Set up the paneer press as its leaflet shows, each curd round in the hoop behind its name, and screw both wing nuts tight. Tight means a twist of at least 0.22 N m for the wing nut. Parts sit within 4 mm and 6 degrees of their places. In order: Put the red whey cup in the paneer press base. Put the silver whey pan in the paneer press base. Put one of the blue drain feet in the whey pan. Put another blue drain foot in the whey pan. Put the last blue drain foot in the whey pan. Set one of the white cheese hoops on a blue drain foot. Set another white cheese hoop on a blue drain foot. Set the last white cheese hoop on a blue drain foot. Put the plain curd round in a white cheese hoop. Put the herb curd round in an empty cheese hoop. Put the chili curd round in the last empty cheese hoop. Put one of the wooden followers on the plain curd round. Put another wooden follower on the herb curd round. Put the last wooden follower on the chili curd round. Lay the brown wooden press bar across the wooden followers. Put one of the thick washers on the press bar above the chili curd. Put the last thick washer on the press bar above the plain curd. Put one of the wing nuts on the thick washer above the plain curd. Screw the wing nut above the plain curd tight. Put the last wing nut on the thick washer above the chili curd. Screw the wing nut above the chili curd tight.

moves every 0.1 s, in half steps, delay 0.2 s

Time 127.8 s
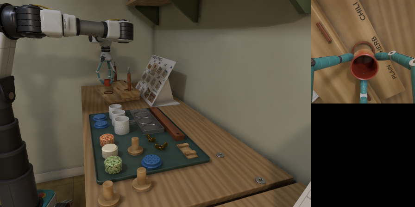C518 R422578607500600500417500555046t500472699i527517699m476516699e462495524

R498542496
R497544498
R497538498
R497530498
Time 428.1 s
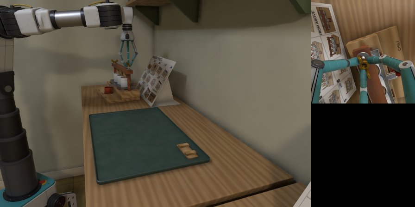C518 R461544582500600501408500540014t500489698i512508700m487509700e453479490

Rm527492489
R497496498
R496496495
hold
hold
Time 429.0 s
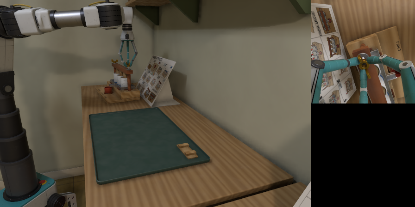C518 R461544581500600501409500540014t500489698i512508700m487509699e453479489

R500498497
R501500496
R501502496
R500504497
R498506499
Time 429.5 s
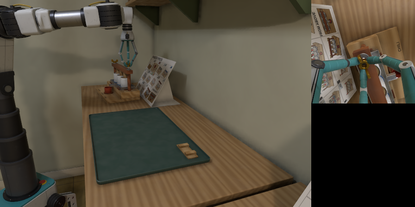C518 R462545581500600500409500540014t500489699i512508700m487508699e453479489

R497508500
R496506499
R496504499
R494502501t500506498i473493489
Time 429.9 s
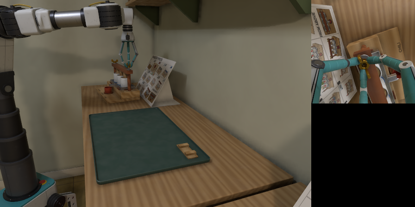C518 R462546581500600500409500540014t500489699i512508700m487508699e453479489

R492500504500506500500
R492498504500540500500
R493498503500584500500
R493498503500618500500e500498497
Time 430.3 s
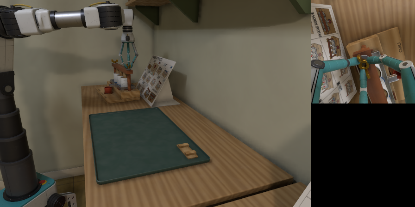C518 R462547581500600500409500541014t500488699i512507700m487508699e453480489

R494498501500632500500
R494498501500636500500
R494498501500638500500
R496498502501640498500e499496494
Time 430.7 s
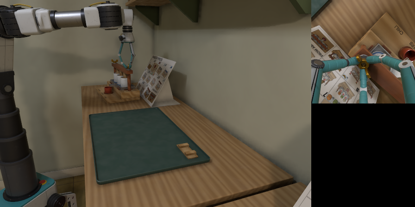C518 R462547581500600500445500583014t500487699i512506700m488508699e453479490

R496498502501640498500
R496496502501640498500
R496496502500634500500
R496494502500598500500
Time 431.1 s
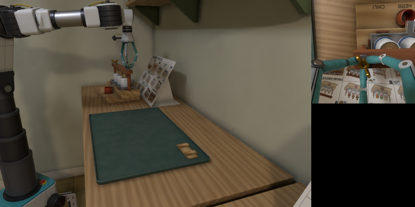C518 R461547581500600500521500598014t500487699i512506700m488508699e453479490

R497490500500556500500
R497488500
hold
hold
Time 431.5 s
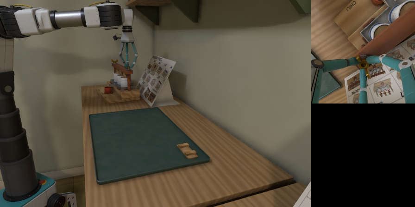C518 R461547581500600499573501568014t500487699i512506700m488508699e453479490

hold
R497490500t500504499i485497495m515496495
Rt500501500i498500500m501500500
Rt500499500i501501500m499500500
Rt500499500i501501500m499501500
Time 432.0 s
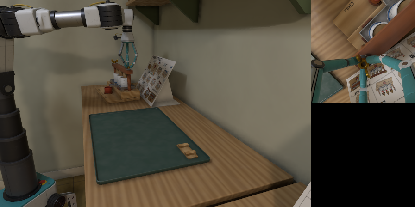C518 R461547581500600499575501566015t500487699i512506700m487508699e453479490

Rt500498499i501501499m499502499
Rt500498499i502501499m499502499
Rt500492500i507505500m493505500
Rt500485500i511507500m487508500
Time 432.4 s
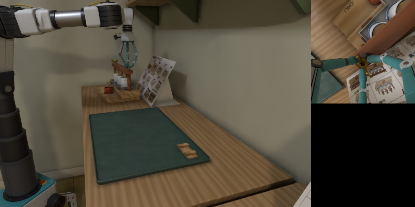C518 R461546581500600500575500566020t500484699i515507700m485508699e453479490

Rt500482500i513509500m483510500
Rt500489500m491505500
Ri505503500
Rt500500501
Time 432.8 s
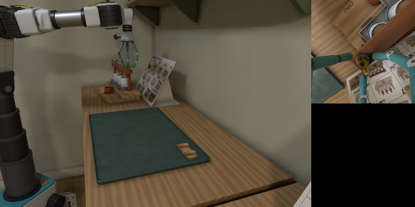C518 R461546582500600500575500566053t500466699i527515700m470518699e453479490

R507496497t500501500m501499500
R528492498
R532490503500494500500e499496504
R504492515500482500500e498490516
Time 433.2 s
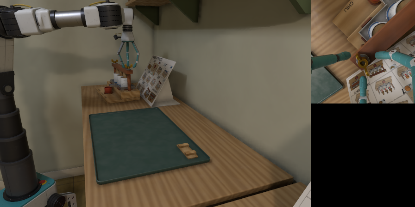C518 R462546581500600499575500566056t500465699i530517700m470518699e453479490

R476494530501470498500
R465496546501464498500
R476496554501462498500
R497498557500462500500
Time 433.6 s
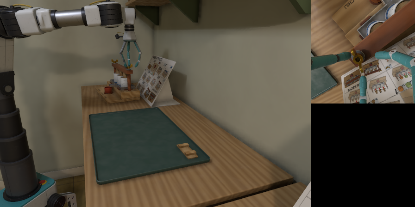C518 R463545584500600500568500574056t500466699i530517700m470517699e452478493

R515498548500460500500
R531498529500460500500
R535498505501460498500t500504500
R534498483501462498500
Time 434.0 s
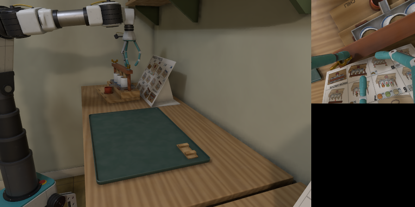C518 R463545593500600499549501587058t500463700i530517700m470517699e451477501

R520498465501462498500t500504500
R503498451500462500500t500503500
R480500449500460500500
R458500456500460500500t500497501
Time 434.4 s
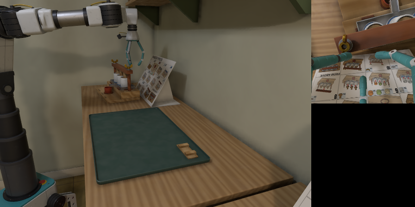C518 R468545591500600500529500596054t500469699i530517700m470517699e452478501

R441500473500460500500t500495501
R435498495500460500500t500494501e500496493
R437496519499460502500t500495500
R449496537499462502500t500497500
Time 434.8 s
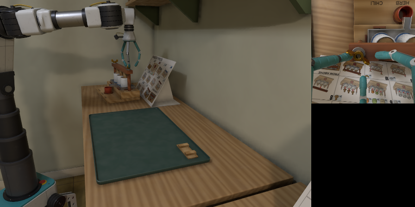C518 R462545585500600500505500600054t500468700i530517700m470517699e452479493

R468498546499462502500
R491498547500462500500t500502499
R512498538500462500500t500504499
R529498521501462498500t500505499
